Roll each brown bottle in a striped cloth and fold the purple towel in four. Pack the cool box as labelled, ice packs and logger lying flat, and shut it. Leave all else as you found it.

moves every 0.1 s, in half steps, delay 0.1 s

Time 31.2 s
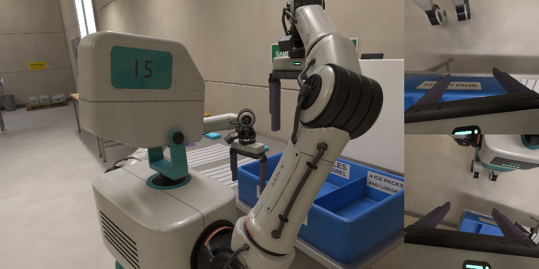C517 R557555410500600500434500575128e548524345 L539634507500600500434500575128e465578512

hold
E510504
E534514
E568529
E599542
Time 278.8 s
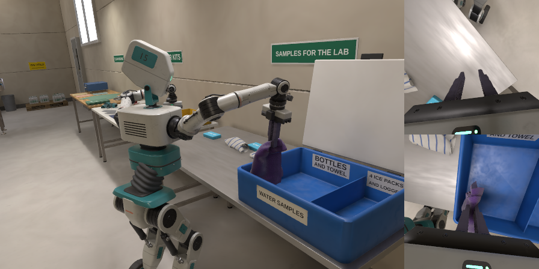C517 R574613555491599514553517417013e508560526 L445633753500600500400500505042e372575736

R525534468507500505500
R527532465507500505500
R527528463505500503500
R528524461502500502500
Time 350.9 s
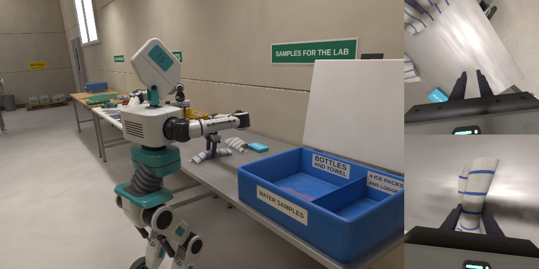C517 R504670693487595528542531415058e546594608 L458633761500600500400500497030e386576742

R500500500500500500490
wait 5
R503488499
R506474496500502500500
R511456494500506500500
R515444489500510500500
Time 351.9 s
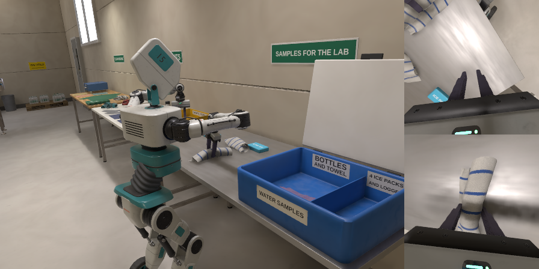C517 R505666693487595528541531414058e546593607 L458633761500600500400500497030e386576742

R524440484502514501500
R531440478502518501500e509468463
R540440473502524501500e508462456
R544440469502528501500
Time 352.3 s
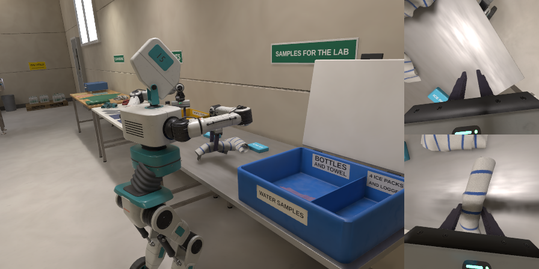C517 R511653689490595530530532410058e548587601 L458633761500600500400500497030e386575742

R552442465502532501500
R557442463502534501500
R561444459502534501500
R562446457503534499500
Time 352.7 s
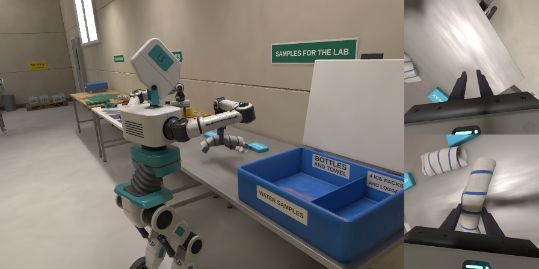C517 R523641681497594533507533406058e549581589 L458633761500600500400500497030e386575742

R564452458503532499500
R564456456503532499500
R569460455501534498500
R570462454501534498500
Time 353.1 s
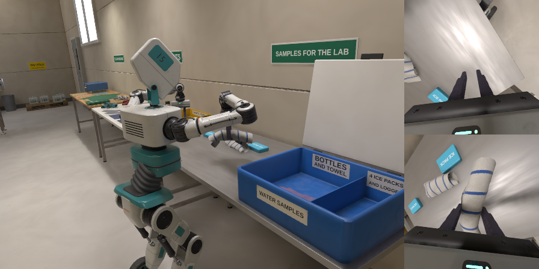C517 R537631671506594535483535408058e549578576 L458633761500600500400500497030e386575742

R572462454501532498500
R572462452503532499500e491492455
R572464452503532499500e490492461
R568466453501532498500e493498466
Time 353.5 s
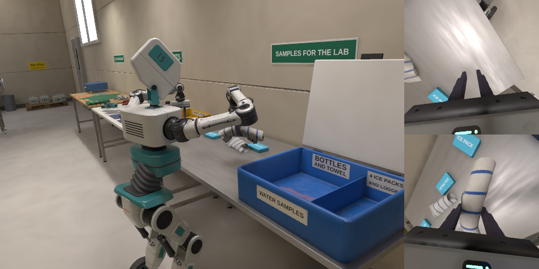C517 R553623661515593534461537415058e548577566 L458633761500600500400500497030e386576742

R558470461501526498500e494498478
R543478470501520498500e494496482
R528486481501514498500
R515490491
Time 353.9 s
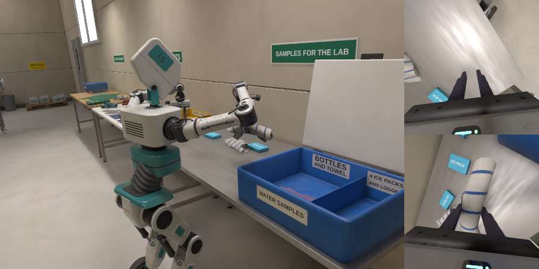C517 R564618653521593531447537424058e546577560 L458633761500600500400500497030e386576742

R506494496500502500500
hold
hold
hold
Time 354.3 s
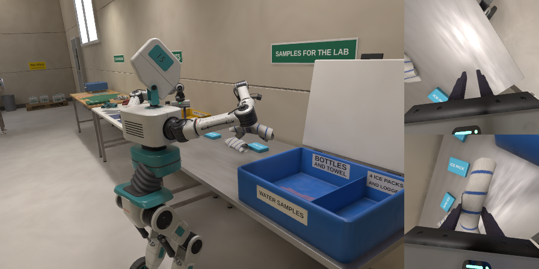C517 R565617652522593531445537425058e546577560 L458633761500600500400500497030e386576742

hold
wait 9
E489494
E465478
E434458
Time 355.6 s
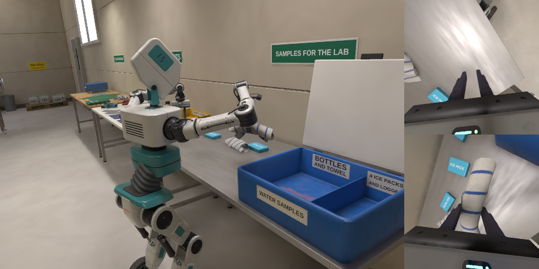C517 R565618652522593531446537425058e546577560 L458633761500600500400500497030e386576742

E411443
E407440
E425451
E455471
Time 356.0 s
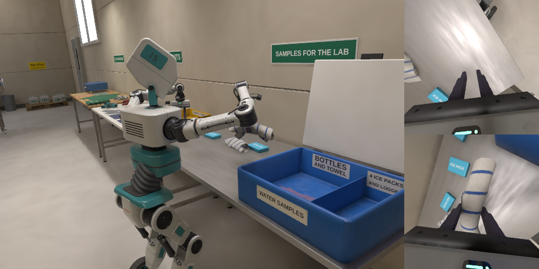C517 R565617652522593531446537425058e546577560 L458633761500600500400500497030e386576742

hold
hold
R500496500500500498500
hold
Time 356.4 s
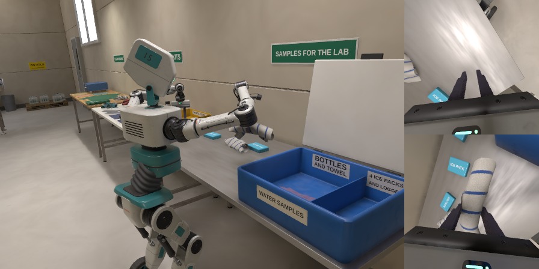C517 R565618652522593531446537425058e546577560 L458633761500600500400500497030e386576742

hold
hold
hold
R511496485500504500500
R525492468500510500500
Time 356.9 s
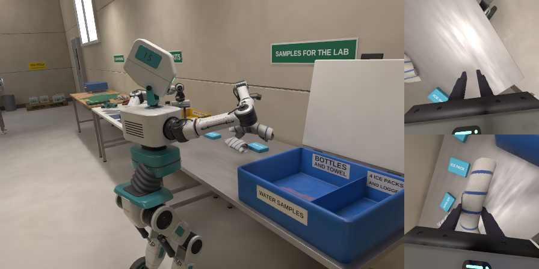C517 R565617652522593530446538425058e546576560 L458633761500600500400500497030e386576742

R540488450502516498500
R549486440502520498500
R552484433502522498500
R554484431502520498500
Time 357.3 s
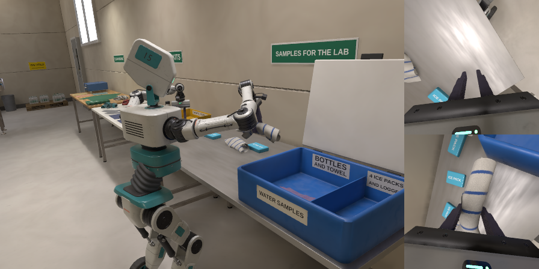C517 R575615640526592528437539433058e544579553 L458633761500600500400500497030e386576742

R554486431502520498500
R552488431500518498500
R550490431500514498500
R546492428500512498500
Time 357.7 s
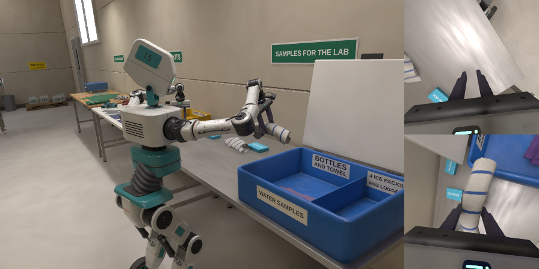C517 R586613625531592525429540443058e541582545 L458633761500600500400500497030e386576742

R544494426500510498500
R544496426500508498500
R544496428500508498500
R542498428500508498500
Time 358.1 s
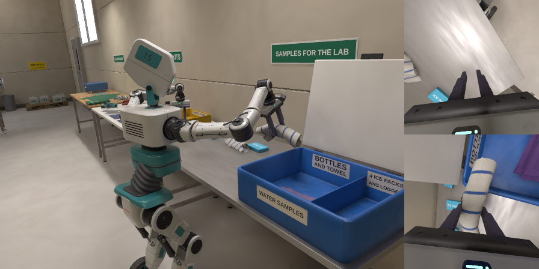C517 R596612609533591524425541448058e538586538 L458633761500600500400500497030e386576742

R542498426498506500500
R542498426498504500500
R542500426500504500500
R542504424
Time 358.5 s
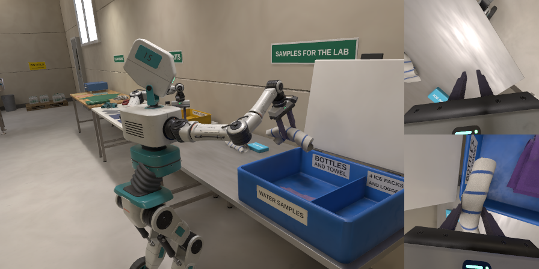C517 R605612593534592522423540450058e535588534 L458633761500600500400500497030e386576742

R540504424
R540504426498502498500
R538506428498502500500
R536512433
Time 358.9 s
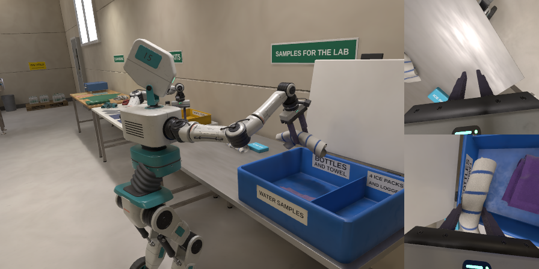C517 R614614576534592522422540451058e534589532 L458633761500600500400500497030e386576742

R531522439498500500500
R526534448
R519550460498500500500
R511564469496500502500
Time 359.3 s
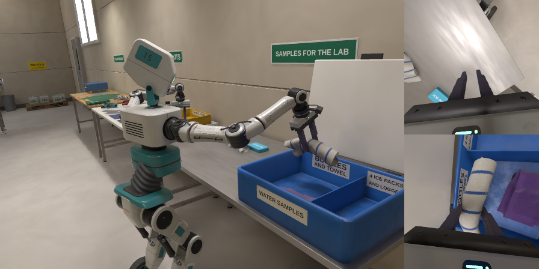C517 R621620563533592521422539451058e533590531 L458633761500600500400500497030e386576742

R506574477
R503578484498500502500
R501580490498500502500
R502578496498500502500
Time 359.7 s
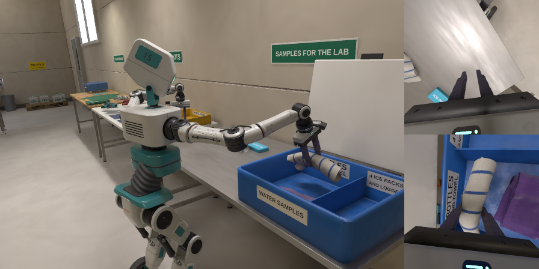C517 R622637559531593519421536450058e531593528 L458633761500600500400500497030e386576742

R502566498 L500500500
R500548500500500502500
R500528500
R500514502
